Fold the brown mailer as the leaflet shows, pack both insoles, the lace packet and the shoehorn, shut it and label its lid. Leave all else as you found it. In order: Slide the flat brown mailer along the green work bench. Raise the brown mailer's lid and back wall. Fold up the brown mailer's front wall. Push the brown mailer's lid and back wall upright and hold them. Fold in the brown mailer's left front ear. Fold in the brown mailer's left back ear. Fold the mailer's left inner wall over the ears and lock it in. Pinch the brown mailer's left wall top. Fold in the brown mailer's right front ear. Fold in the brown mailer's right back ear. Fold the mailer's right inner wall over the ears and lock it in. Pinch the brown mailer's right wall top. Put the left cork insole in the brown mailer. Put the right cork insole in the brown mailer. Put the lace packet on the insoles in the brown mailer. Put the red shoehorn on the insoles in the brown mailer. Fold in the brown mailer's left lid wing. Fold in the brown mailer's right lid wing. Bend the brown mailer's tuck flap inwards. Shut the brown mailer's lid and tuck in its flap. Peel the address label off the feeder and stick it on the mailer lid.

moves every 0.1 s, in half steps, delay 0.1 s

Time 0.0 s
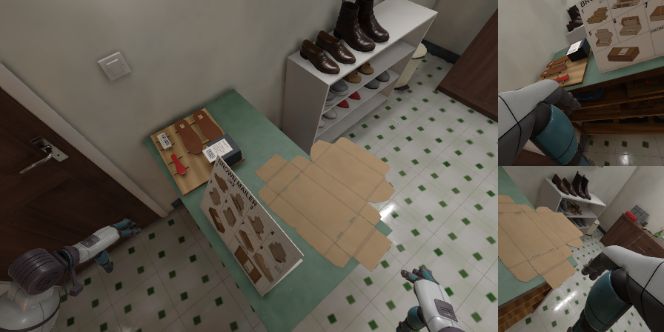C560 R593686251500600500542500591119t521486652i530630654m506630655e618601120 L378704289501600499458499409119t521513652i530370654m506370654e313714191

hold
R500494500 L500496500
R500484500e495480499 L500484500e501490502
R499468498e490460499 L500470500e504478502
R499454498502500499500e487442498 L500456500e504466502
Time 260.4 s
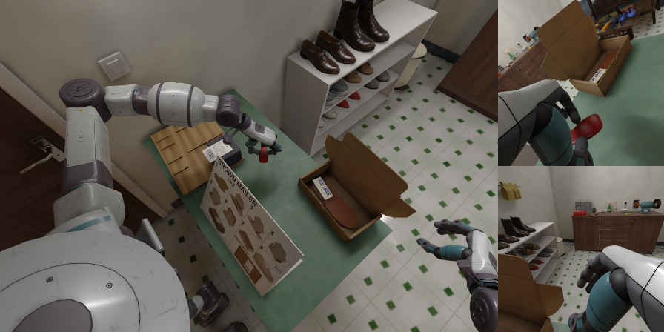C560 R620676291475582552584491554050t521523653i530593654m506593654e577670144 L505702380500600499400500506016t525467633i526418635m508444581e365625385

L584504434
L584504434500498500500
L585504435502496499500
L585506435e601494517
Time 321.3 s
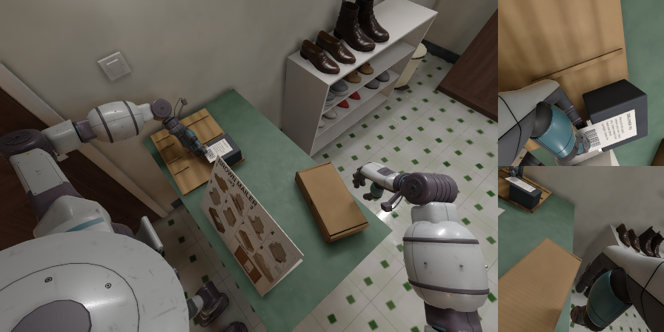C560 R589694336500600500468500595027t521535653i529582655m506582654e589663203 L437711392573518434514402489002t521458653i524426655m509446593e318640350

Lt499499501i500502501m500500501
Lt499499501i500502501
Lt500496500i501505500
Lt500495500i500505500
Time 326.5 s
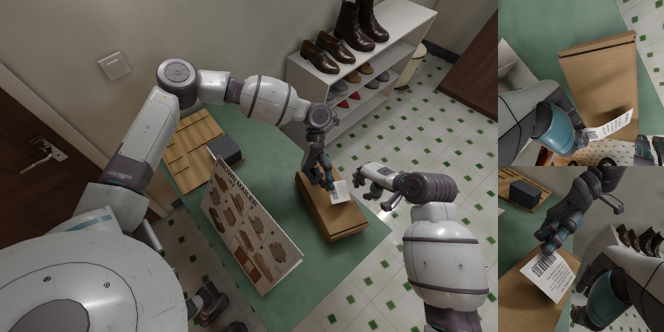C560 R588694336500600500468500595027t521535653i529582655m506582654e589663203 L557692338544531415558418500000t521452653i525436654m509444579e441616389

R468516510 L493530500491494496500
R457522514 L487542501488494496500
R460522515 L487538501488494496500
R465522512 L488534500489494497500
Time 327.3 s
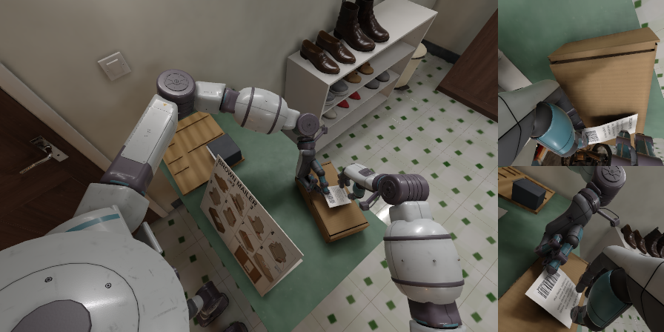C560 R577702339500600500468500595027t521535653i529582655m506582654e587668205 L555702337550519416554417513000t521452653i525436654m509444579e435628391

R491534501
R493538497 L499502498
R495534496
R498526497
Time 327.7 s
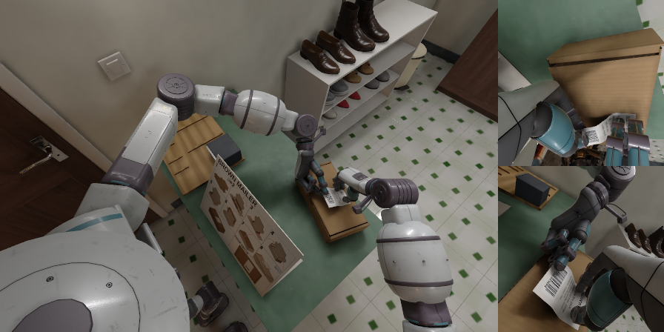C560 R575709339500600500468500595026t521535653i529581654m506582654e586672204 L555703338550518416554417515000t521452653i525436654m509444579e434630392

Rt500499500
R499526498
Rt501499500i501502501
hold
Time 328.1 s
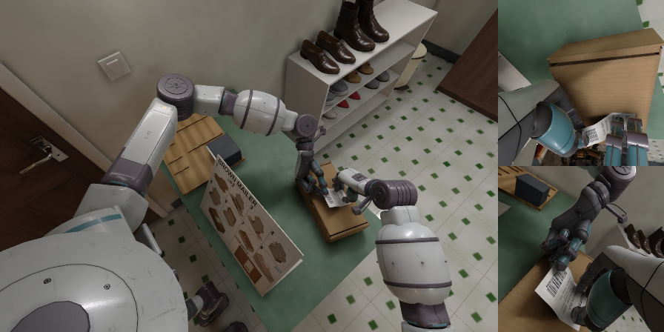C560 R575709339500600500468500595026t521534653i529580654m506582654e585672204 L554703338551518416554417515000t522452653i525436654m509444579e434630391

L503502501
Ri501503501
hold
Rt502499501i501504501
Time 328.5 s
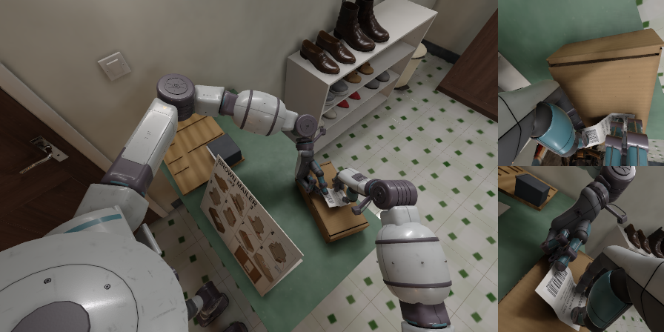C560 R575709339500600500468500595027t521534653i530580654m506582654e585672204 L554704338550518416554417515000t522452653i525436654m509444579e434631391

L501502502
hold
hold
Ri501504501 Lt501491497i501508497
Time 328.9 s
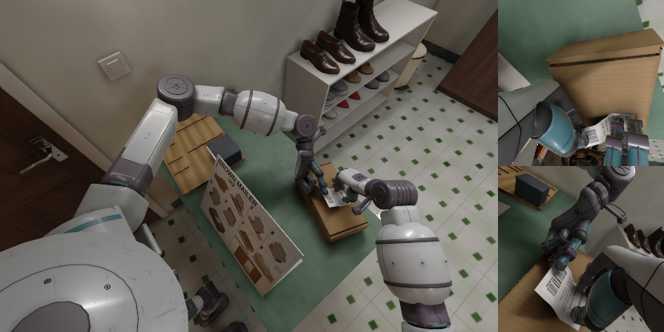C560 R575709339500600500468500595026t521535653i530581654m506582654e586672204 L554704338550518415554417515000t521452653i525436654m509444579e434631391

Lt501492497i501507497
Lt501496498i501503499
Rt502498500i500504501 Lt500501500i500499500
Rt502497500 Lt500502500i500498500
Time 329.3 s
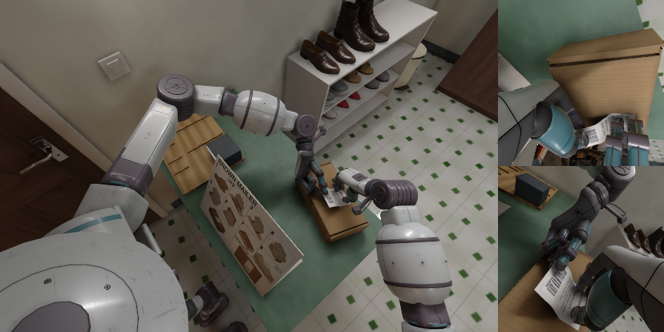C560 R575709339500600500468500595026t521535653i530581654m506582654e586672204 L554704338550518415554417515000t522452653i525436654m509444579e434631391

Lt500502500i500498500
Ri500505502 Lt500502500i500498500
Ri500504501m500501500 Lt500502500
Rt501503500i500499500m500499500 Lt500505500i499494500m500500501
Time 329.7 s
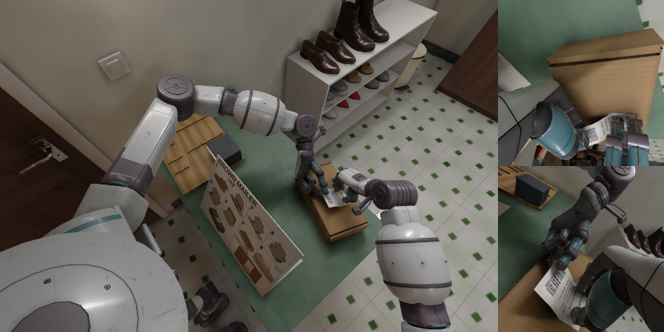C560 R575709339500600501468499595027t521534653i530581654m506582654e585672204 L554703338550518415554417515000t521455653i525433654m509444579e434631391

Rt501507499i500497499m500498500 Lt500505500i498491500m500501506
Rt501508498i500496499 Li498490501m500503506
Li498492501m500501509
Rt501505500 L501502502t500501501i498493501m500499505
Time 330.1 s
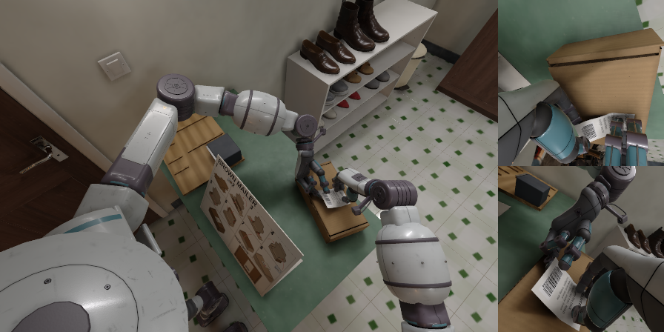C560 R575709339500600501468499595021t521539652i529580653m506580654e585672204 L555703338550518416554417515004t521459653i524425654m509446585e434631391

Rt500500501i500498501 Lm500499505
R501522495497500499500
Rt500497501i500499501 Li499497500m500500503
Rt500496501i501501500m500501500 L500504500
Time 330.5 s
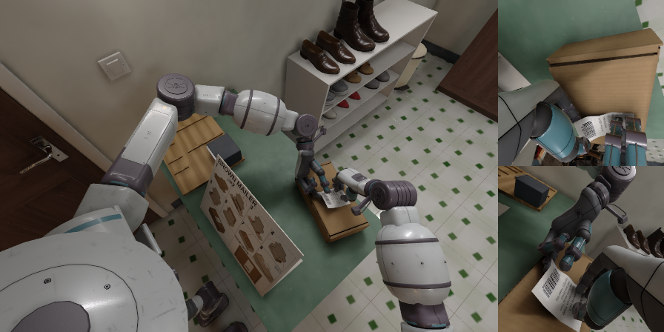C560 R574709339499600501468498595017t522542652i529579654m506580654e585673204 L555703338550518416554417514007t521460654i523421655m509445591e434630391

Rt500495501 L499502498i499498500m500500502
Ri501502500 L493500497
Rt500494501 L488500496i499499501
Ri500501501 L483502494
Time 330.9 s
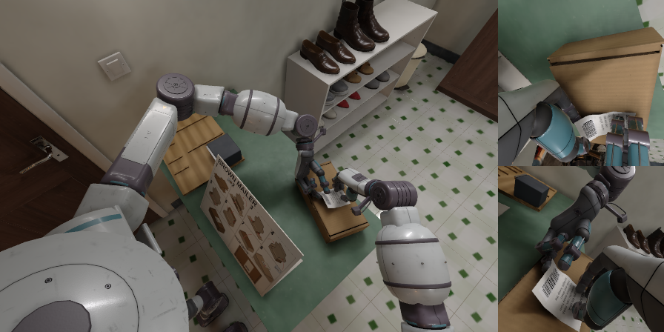C560 R575709339499600501468499595018t522542651i530580653m506581654e585673204 L554703337550518415554417514007t521460654i523420655m509445593e434630392

L477502493i500502500
Rt499494501 L470498497i500503499
Rt500494502i500502501 L467492508
L466484525
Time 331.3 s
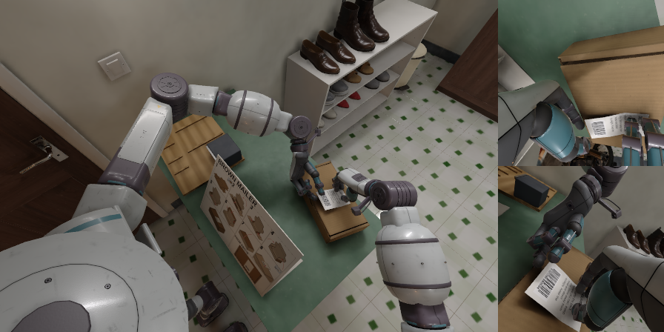C560 R575709339499600501468498595020t522540652i529579654m506581654e585673204 L548702336551518416554417515006t521460654i523422655m509445593e429630392

L464476545i500501500e459480506
L471476545e463482504
L486488527
Rm500501500 L500500507
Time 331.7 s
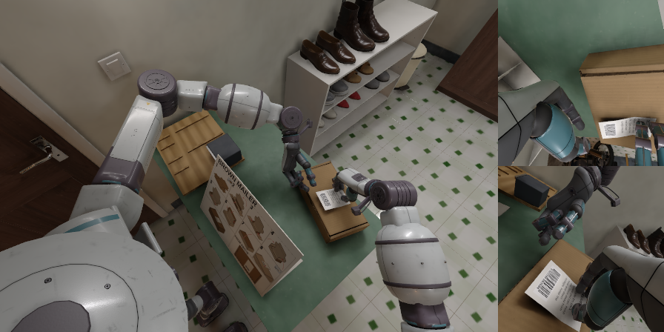C560 R575709339499600501468499595020t522540652i529580654m506581654e585673204 L542698343551518416554417515006t521460654i523423655m509445593e420627393

hold
hold
hold
hold
hold
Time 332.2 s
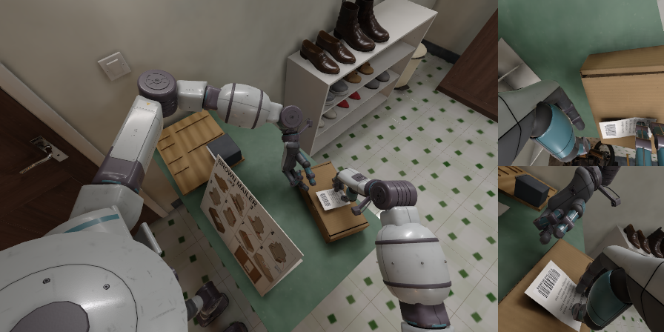C560 R575709339499600501468499595020t522540652i529580654m506582654e585672204 L542698343550518416554417515006t521460654i523423655m509445593e420627393

L504502502
hold
hold
hold
R491506493 L500490535t500503500i499497500
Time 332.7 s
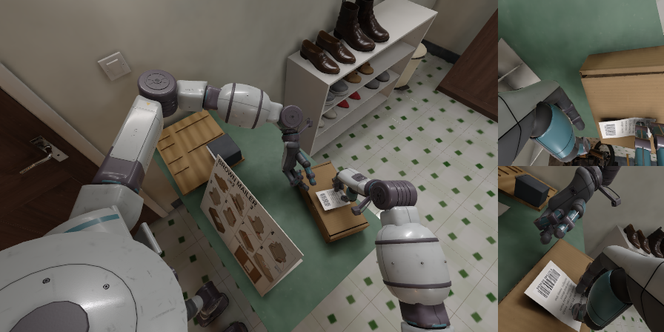C560 R575709339499600501468499595020t522540652i529580654m506582654e585672204 L542698344550518415554417515006t521460654i523423655m509445593e420627393

R479492489 L500478570t500501500i500499500
R461492486 L497468593t500504500i499496500
R450498483 L495468589t500501500i500499500e500486500
R460514484t500499500 L494466587t500504500i499496500
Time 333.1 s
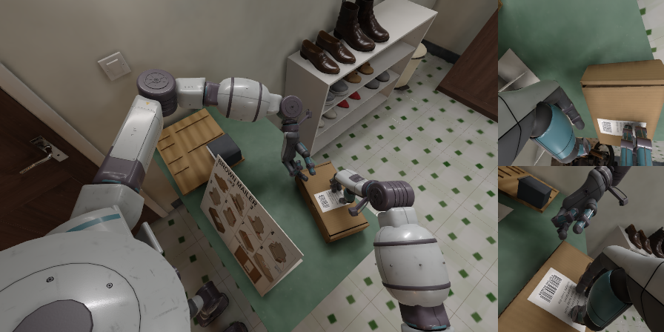C560 R571708338500600500468500595026t522535653i529581654m506582654e586672203 L542694355550518416554417515009t521462654i523421655m509445593e419627394

R479524492 L497466585t500501500i500499500
R493522497t500499500i501501500 L499470587t500504500i499496500
R493518497 L499474584t500506500i499494500
R487506494t502498500 L499484557t501509500i499491500
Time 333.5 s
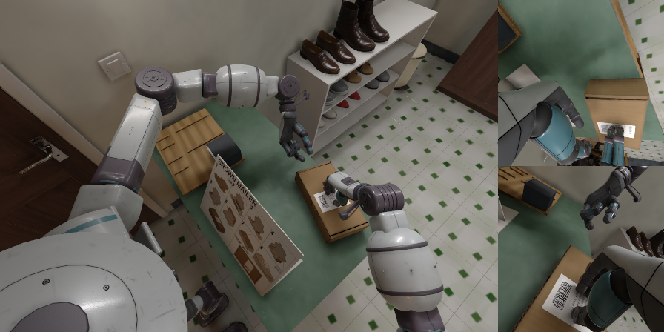C560 R565708336500600501468500595026t519535653i529581654m506582654e585673201 L541687372550518416554417515013t521465654i523418655m509445593e420625393

R476496491t503498501i501502501 L502494522t501510500i499490500
R460496487 Lt500511500i499489500
R453504484 Lt500510500i499491500
R464516487
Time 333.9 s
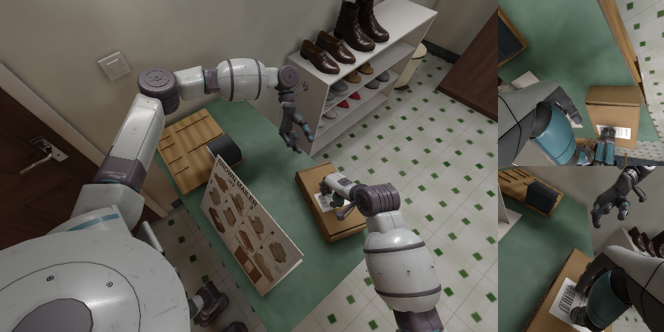C560 R561708334500600500468500595028t522533654i530582655m506582654e585674200 L541685379550518415554417515031t521477654i522406655m509445593e422625393

R481526492i499500500
R493522497t500501499 L501502502
R496510498
R500486496e508486498
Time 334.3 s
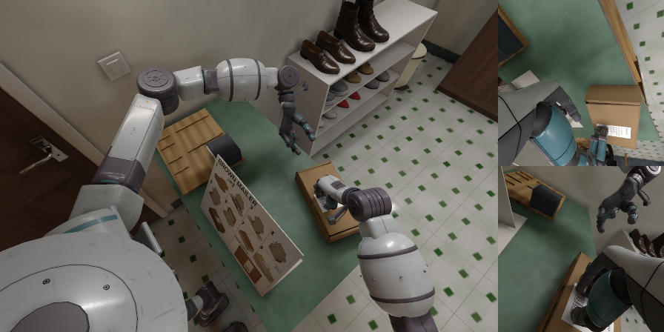C560 R557708333500600501468499595028t520534653i529582654m506582654e585675199 L540685379550518415554417515040t521483654i521401655m509445593e422625393

R506460487t502498500i501503500m500502500 Le500494500
R523440465t501494500i501506500m500506500
R540438441t500498500i500502500m500502500
R552442423t500496500i500503500m500504500
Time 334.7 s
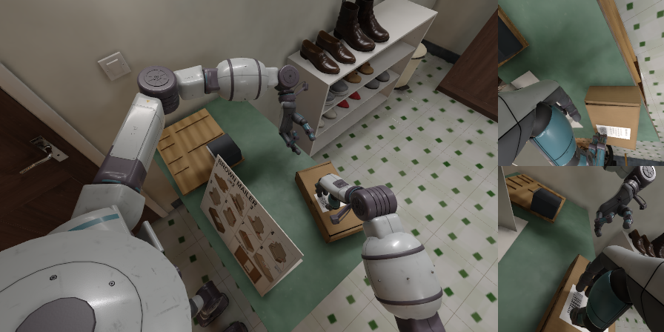C560 R558702330500600500468500595032t522532653i530585654m506584654e587671197 L541685380550518416554417515040t521483654i521401655m509445593e422624393

R555448416m500502500e509462418
R557450412t500494500i500505500m500505500
R553454417t500492500i500508500m500507500
R534472444t500490500i500510500m500510500
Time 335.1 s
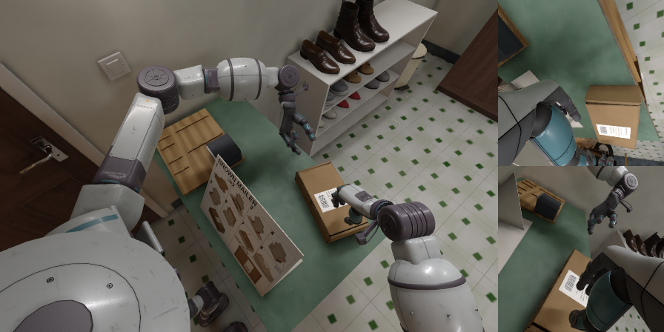C560 R569690314500600501468500595040t522528653i530588655m506589654e589664181 L541685379550518415554417515040t521483654i521401655m509445593e422624393

R515488479t500492500i500508500m500508500
hold
hold
R500502500
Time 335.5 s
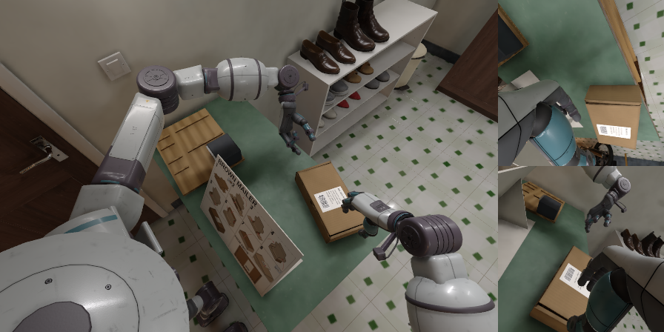C560 R573686306500600500468500595061t522518653i530598655m506599654e589662174 L541685379550518416554417515040t521483654i521401655m509445593e422624393

hold
hold
R501502497 L498500497
L498500497
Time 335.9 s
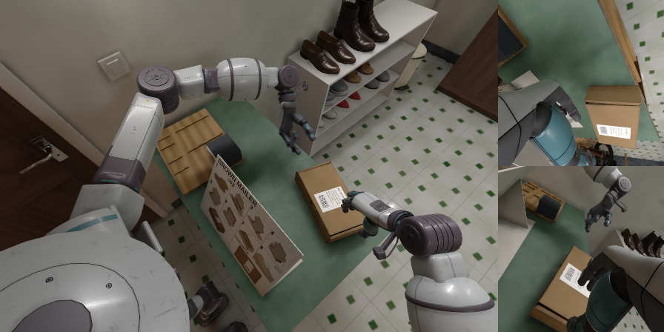C560 R573686306500600500468500595061t522517653i530599655m506599654e589662174 L541685379550518415554417515040t521483654i521401655m509445593e422624393

hold
hold
L500500500
hold
R493508504t500501500i500499500m500499500
